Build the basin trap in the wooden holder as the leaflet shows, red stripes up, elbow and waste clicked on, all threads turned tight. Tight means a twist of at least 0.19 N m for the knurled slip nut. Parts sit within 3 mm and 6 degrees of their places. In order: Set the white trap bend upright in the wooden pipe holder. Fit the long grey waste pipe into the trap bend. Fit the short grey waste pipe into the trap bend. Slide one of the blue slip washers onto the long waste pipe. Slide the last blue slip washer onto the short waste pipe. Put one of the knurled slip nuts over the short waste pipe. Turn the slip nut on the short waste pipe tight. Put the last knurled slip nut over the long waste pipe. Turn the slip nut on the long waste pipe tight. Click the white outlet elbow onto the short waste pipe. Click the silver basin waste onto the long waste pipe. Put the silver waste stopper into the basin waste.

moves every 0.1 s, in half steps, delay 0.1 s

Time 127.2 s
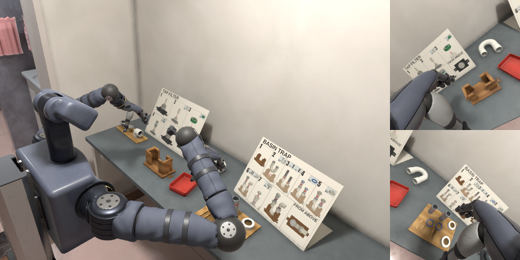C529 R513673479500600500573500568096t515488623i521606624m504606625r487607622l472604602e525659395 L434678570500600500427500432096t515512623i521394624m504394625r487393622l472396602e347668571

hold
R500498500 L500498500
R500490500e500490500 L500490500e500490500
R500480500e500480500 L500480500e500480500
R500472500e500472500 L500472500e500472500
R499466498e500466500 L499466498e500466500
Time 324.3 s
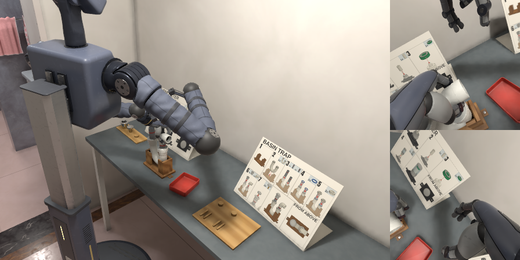C529 R502676570493599486539516591062t515509624i524586625m506585625r490540566l479539559e513639477 L468702574517597484425503434009t522464621i523446623m508434625r490457556l478458551e365667594

L497498500500508500500
hold
L497498500500502503500
Lt496480492i499505498m497522489
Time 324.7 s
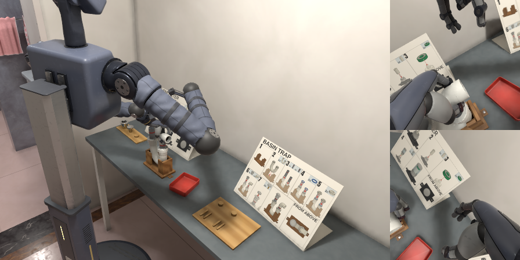C529 R502676570493599486539516591062t515509624i524586625m506585625r490540566l479539559e513639477 L468702574517597484422503437009t522464621i523446623m508435625r490457556l478458551e365666595

hold
Lt497485495i499504499m498517493
Lt499495499i500501500m501506498
Lt500501500i501500500m501500500
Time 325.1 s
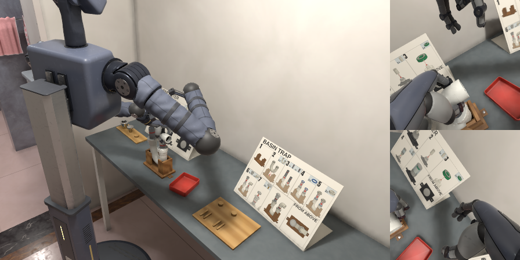C529 R502676570493599486539516591062t515509624i524586625m506585625r490540566l479539559e513639477 L468702574517597483422503438010t522464622i522445623m507434625r490457555l478458551e365666595

Lt500502500i501498500m501498500
Lt500502500i500497500m501497500
Lt500503500i500496500m501497500
Lt496515502i500483502m500488500r500501504l501502503
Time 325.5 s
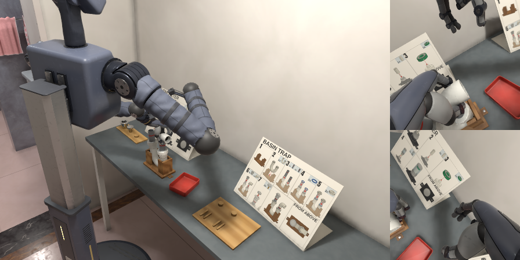C529 R502676570493599486539516591062t515509624i524586625m506585625r490540566l479539559e513639477 L467702574516597484422502437016t522467622i523442623m508431625r490457556l478458551e365666595

Lt495525502i501475502m499481500l500501503
L500500500t495529502i501469502m499476500r500502506l501502505
Lt497526501i500476501m499479500
Lt498516500i500484500r500500502l500500503
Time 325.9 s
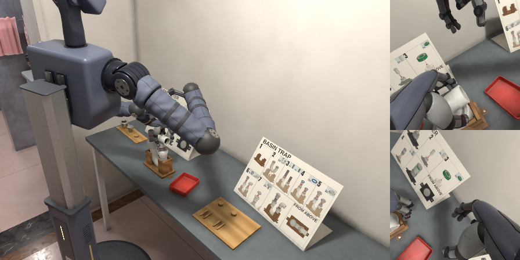C529 R502676570493599486539516591062t515509624i524586625m506585625r490540566l479539559e513639477 L468702574516597484422502437077t516499625i524408626m507405626r490460562l478460556e365666595

Li500492500m499495500r500500502l500500502
Lt499502500r500500502
Li500499500r500500502
Lr500500502l501500501
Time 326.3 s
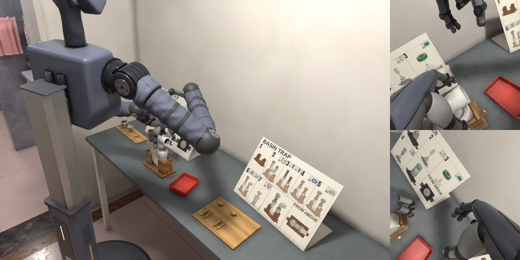C529 R502676570493599486539516591062t515509624i524586625m506585625r490540566l479539559e513639477 L468702574516597484422502437092t515507625i524400626m506400625r490459564l478460558e365666595

Lr500500502
hold
Ll500501501
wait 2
L500494500
L500472500e508492511
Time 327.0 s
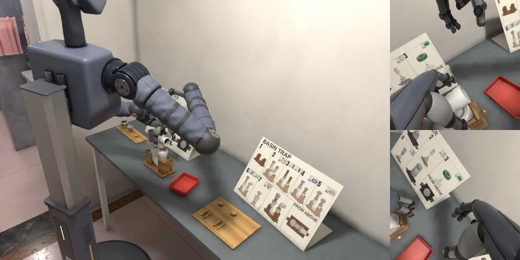C529 R502676570493599486539516591062t515509624i524586625m506585625r490540566l479539559e513639477 L468701574516597484422502437092t515506625i524400626m506400625r490460566l479461560e365666595

L498450504
L481452524501498502500
L465470549502496503500
L451498567502496503500
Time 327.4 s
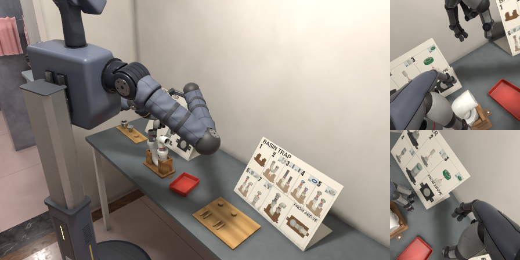C529 R502676570493599486539516591062t515509624i524586625m506585625r490540566l479539559e513639477 L465693578516598485423502437092t515506625i524400626m506400626r490460566l479461560e365664599

L443520581502496503500e433484538
L441530585504496505500e429480536
L442530586504494505500e430480530
L445530587504494505500e434478525
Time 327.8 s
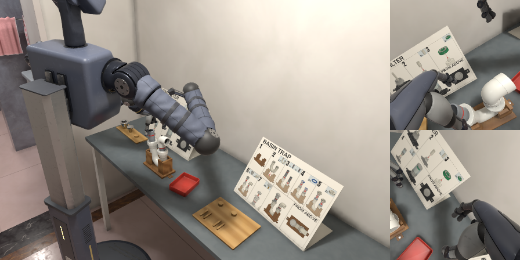C529 R502676570493599486539516591062t515509624i524586625m506585625r490540566l479539559e513639477 L453697595513598487425502434092t515506625i524400626m506400626r490460566l479461560e352661606

L448530587504496505500e438476524
L449528589504496502500e443474521
L446528588504494502500e446474518
L446528591504494505500
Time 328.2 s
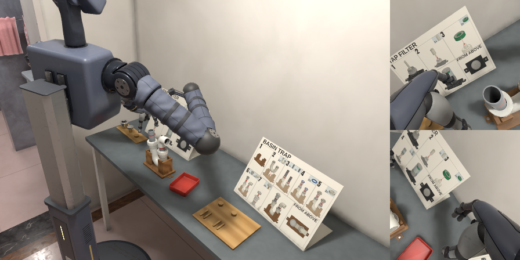C529 R502676570493599486539516591062t515509624i524586625m506585625r490540566l479539559e513639477 L439704617511599491428501431092t515506625i524400626m506400626r490460566l479461560e335654612

L448528590504494505500
L449526589502494503500
L449526589502494503500
L448524590504496505500
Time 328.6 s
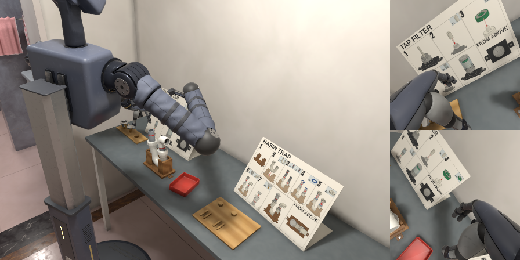C529 R502676570493599486539516591062t515509624i524586625m506585625r490540566l479539559e513639477 L428710636508599493431500428092t515506625i524400626m506400626r490460566l479461560e327649615

L446524588504496505500e476472515
L445524589505494504500e481474514
L444524588504494505500
L444522588504494505500
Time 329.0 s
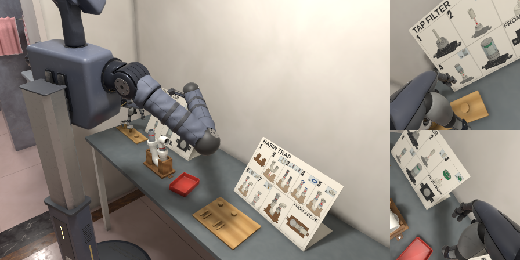C529 R502676570493599486539516591062t515509624i524586625m506585625r490540566l479539559e513639477 L417715653505600496433500426092t515506625i524400626m506400626r490460566l479461560e323644617

L442522586
L441522585502496503500
L438522584504494505500
L438522584504494505500
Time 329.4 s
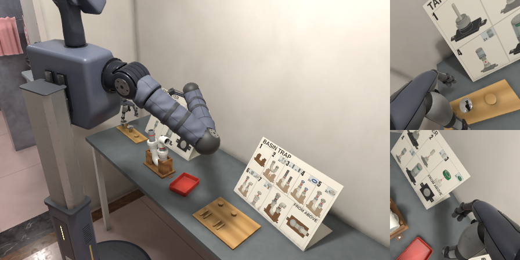C529 R502676570493599486539516591062t515509624i524586625m506585625r490540566l479539559e513639477 L404720672502600498436499424092t515506625i524400626m506400626r490460566l479461560e322641619

L441524577504494505500
L457526555
L474530532503498500500
L488520514
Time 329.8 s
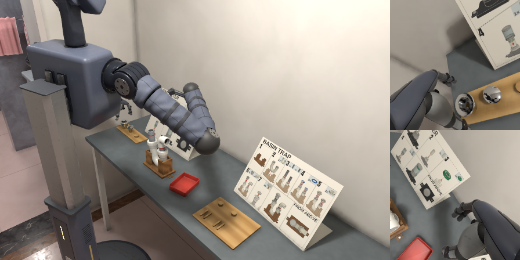C529 R502676570493599486539516591062t515509624i524586625m506585625r490540566l479539559e513639477 L393725686500600499438499421092t515506625i524400626m506400626r490460566l479461560e324639621

L497508502501500502500
Le501494504
hold
hold
